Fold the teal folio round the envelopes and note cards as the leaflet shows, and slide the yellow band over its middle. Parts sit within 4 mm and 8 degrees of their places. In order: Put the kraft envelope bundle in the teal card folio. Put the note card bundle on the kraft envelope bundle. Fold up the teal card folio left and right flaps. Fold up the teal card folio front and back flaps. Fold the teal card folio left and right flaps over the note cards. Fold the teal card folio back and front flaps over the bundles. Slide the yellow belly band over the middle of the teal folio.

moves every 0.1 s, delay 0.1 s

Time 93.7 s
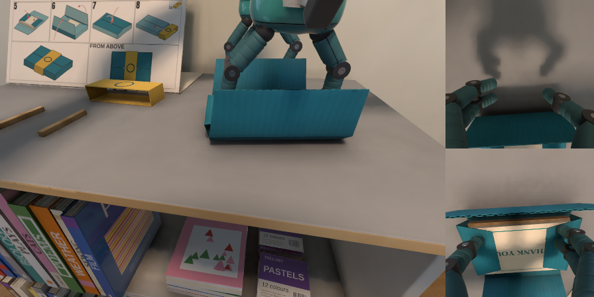C532 R515525317498599515400498499108t500436645i512563646m488560647e589457294 L514524361499600500599501489065t500541641i512460642m488460642e451461323 E511532

Rt500503501i500497500 L497510492
Rt500504501 L496512486
Ri500496501 L497511480
Rt500505501 L499507478
Ri500495501 L500502481
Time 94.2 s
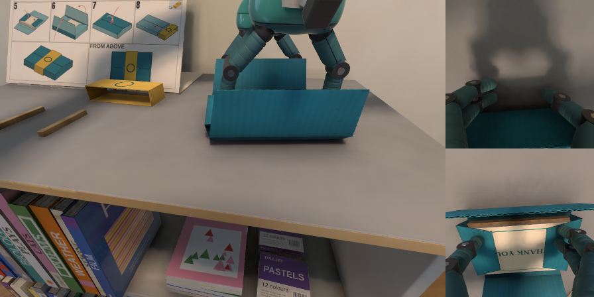C532 R514525317498599515400498499108t500436645i512563646m488560647e589457295 L513529354499600500599501489065t500541641i512460642m488460642e447462323 E511532

Rt500506502i500495502 L500497485
Ri500494502 L500493488
Rt500507502 L500489489498500500500
L500488489496500500500
Rt500505501i500495501m500499500 L500489489495501500500
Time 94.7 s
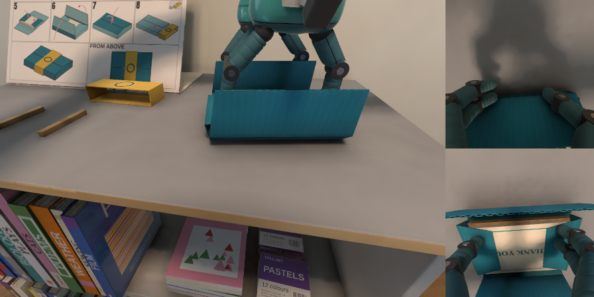C532 R515525317498599515400498499108t500437646i512563646m488560647e588457295 L513526346499600499599500489065t500541641i512460642m488460642e444461324 E511532

Rt500508501i500493501m500496500 L501491487495501500500
Rt500509501i500492501m500495500 L501496486496500500500
L500501487497500500500
Rt500507501i500493501m500499500 L500506489
Rt500505501i500495501m500501500 L500507491501500500500
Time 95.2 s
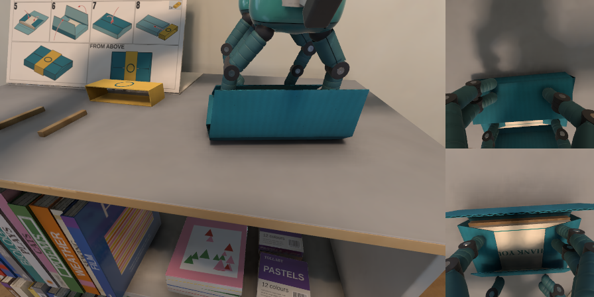C532 R515525317498599515400499499103t500438645i512561646m488555647e588457295 L514523339500600492599499489065t500541641i512460642m488460642e443460324 E511532

Rt500504500i500497501m500502500 L500506494502500500500
Rt500503500m500503500 L500505497502500500500
Rt500502500i500498501
hold
hold
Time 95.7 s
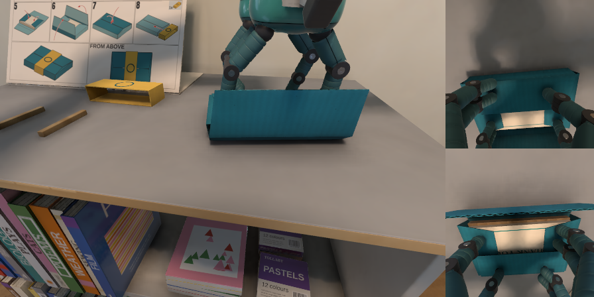C532 R514525317498599515400498499104t500438645i512561646m488558647e589457295 L514525337500600495599499489065t500541641i512460642m488459642e442460324 E511532

Rt500501501m500501500 L497502500502500500500
Ri500499501 L493501499503500500500
L486501499503500501500i500499501
Rm500501500 L481501500503500501500
L476501500
